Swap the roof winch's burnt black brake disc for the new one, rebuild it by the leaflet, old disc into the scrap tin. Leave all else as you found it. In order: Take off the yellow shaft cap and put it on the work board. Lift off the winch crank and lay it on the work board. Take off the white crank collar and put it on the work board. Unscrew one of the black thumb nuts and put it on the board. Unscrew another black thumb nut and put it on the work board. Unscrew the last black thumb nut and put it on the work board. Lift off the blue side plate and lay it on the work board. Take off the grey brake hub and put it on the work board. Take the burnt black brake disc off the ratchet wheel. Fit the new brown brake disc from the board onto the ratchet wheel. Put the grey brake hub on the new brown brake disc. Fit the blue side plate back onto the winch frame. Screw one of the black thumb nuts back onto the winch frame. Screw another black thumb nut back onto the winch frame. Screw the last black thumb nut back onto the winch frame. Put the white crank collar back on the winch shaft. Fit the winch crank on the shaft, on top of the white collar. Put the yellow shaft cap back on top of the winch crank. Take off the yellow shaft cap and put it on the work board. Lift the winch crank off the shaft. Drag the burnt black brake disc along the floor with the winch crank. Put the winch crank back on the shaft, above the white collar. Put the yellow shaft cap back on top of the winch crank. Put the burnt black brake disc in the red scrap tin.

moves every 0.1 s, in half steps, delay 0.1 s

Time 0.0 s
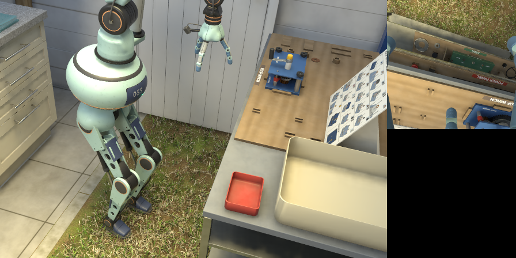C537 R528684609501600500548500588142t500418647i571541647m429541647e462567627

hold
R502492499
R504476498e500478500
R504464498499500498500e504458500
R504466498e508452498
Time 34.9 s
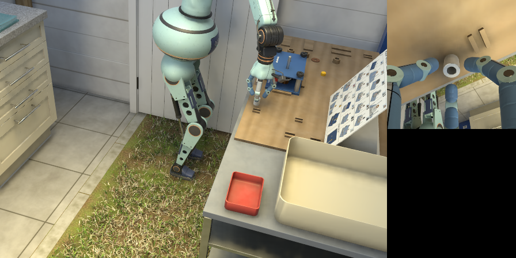C537 R580714602500600500402500479039t500473647i524514647m476514647e555607672

R551430529500534500500
R577450544500540500500
R591462553502542501500
R594464552502542501500
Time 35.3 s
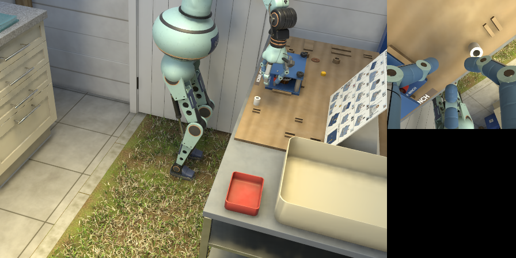C537 R590701608500600499400500501039t500472647i524514647m476514647e558599679

R594466552500542500500
R592470554500542500500
R591474553500542500500
R583480547500538500500
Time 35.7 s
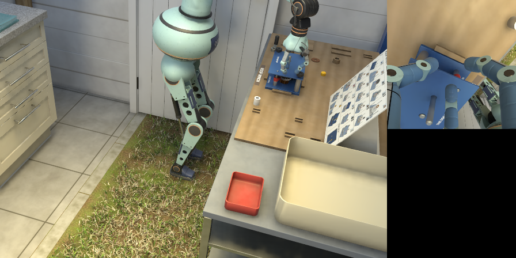C537 R613693621500600500407500536039t500472647i524514647m476513647e567596686

R565486537501528498500
R543492523501518498500
R521496512500510500500
R506498502
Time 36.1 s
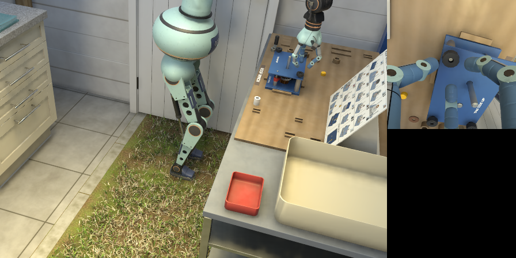C537 R625691628500600500415500553039t500472647i524514647m476513647e573597691

hold
R500500500
R500504500
R499518502
R497534500
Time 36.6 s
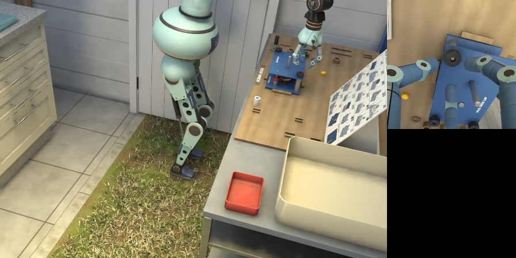C537 R625691628500600500415500553039t500472647i524514647m476513647e573598691

R497544500
R498544499501500498500
R499536502
R499524502
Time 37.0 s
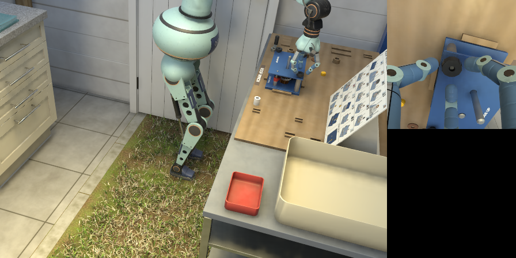C537 R625699628500600500415500553039t500472647i524514647m476513647e574601689

R500512500
hold
hold
hold
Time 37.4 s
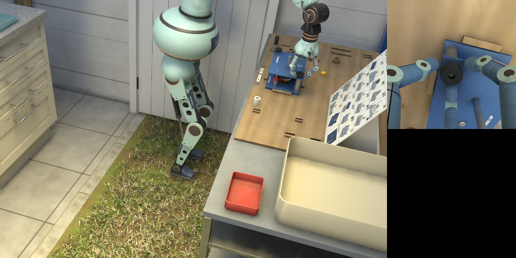C537 R625702629500600500415500553039t500472647i524514647m476513647e575602689

Rt500505500i495497500m504498500
hold
R500500500500498500500t500505500i495497500m504498500
R500500500500494500500t500505500i495497500m505498500
R500500500500484500500t500505500i495497500m504498500
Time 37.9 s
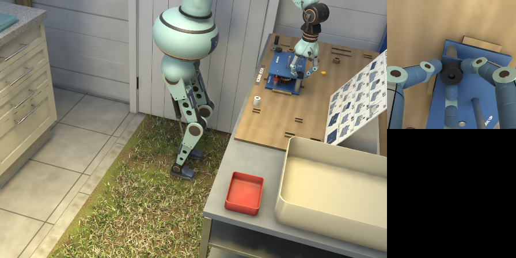C537 R625702629500600500415500552029t500478647i519511647m480512647e575602689

R500500500500470500500t500505500i499500500m504497500
R500500500500440500500t500500499m505497500
R502500501500410500500t500509496i488492494m511494495
R499500502500396500500t500517492i478487487m521490488
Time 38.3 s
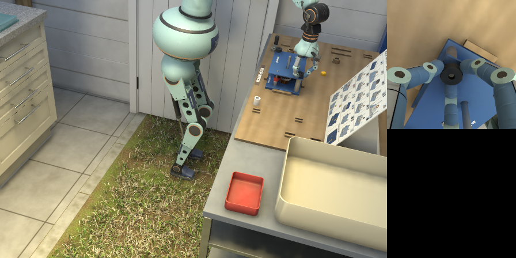C537 R625702628500600500402500520025t500480647i518511647m482509648e575602689

R500500500501394498500t500524487i470482479m528485479
R500498500501394498500m528485480
R499498502500394500500
R499498502500394500500
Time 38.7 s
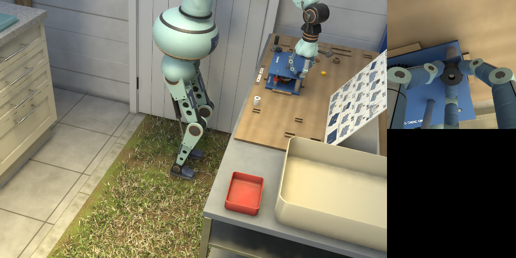C537 R625703628500600500412500452021t500482646i516508646m484509646e575602689

R500498500500392500500
R498498499501394498500
R498498499501392498500
R498498499500392500500
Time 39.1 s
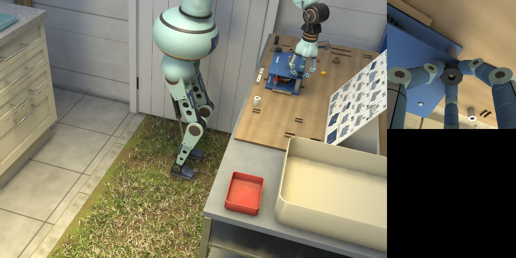C537 R625703629500600500482500402021t500482646i516508646m484509646e575602689

R500498500500392500500
R500498500500394500500i471485481
R498498499500394500500
R498498499500394500500
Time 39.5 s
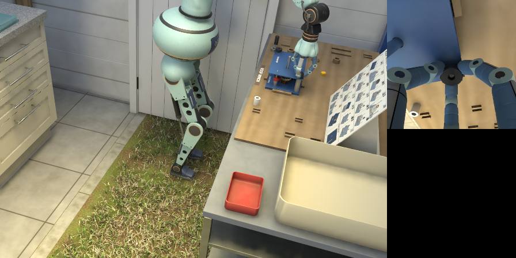C537 R625702629500600500559500419021t500482646i516508646m484509646e575602689

R500498497502394501500
R501498498502392501500
R501498498500392500500
R501498498501394498500
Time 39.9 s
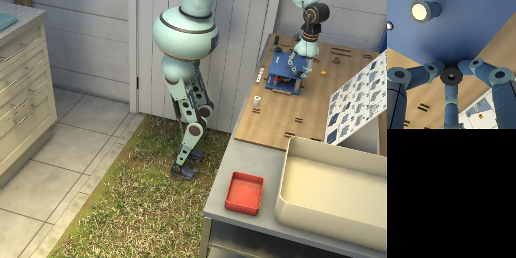C537 R625702629500600500599500486021t500482646i516508646m484509646e575602689

R501498498501392498500
R501498498500392500500
R501498498500392500500
R500498500500392500500
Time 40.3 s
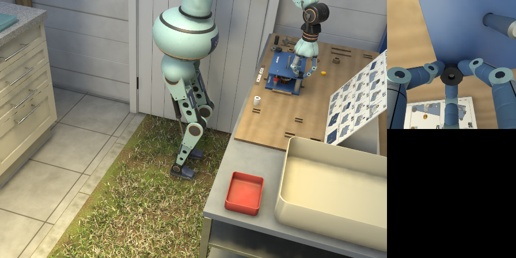C537 R625702629500600500579500562021t500482646i516509646m484509646e575602689

R502498501501392498500
R502498501501394498500
R502498501500394500500
R502498501500392500500
